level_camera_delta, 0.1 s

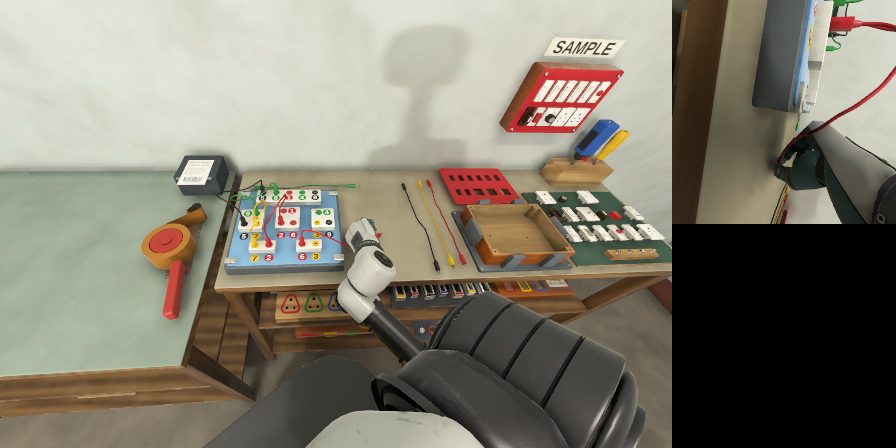R 128 562 422, 58 61 54, -68 0 74, 0, tips 15 40 125, 16 56 126, 7 44 71, -10 40 63, -21 39 57. Base. Head -38 46. Camera 578, 4 77 64, 100 -5 0

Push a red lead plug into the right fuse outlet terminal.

R500496499t501508498i501493497m500500498r500500499l501501498 B500500500
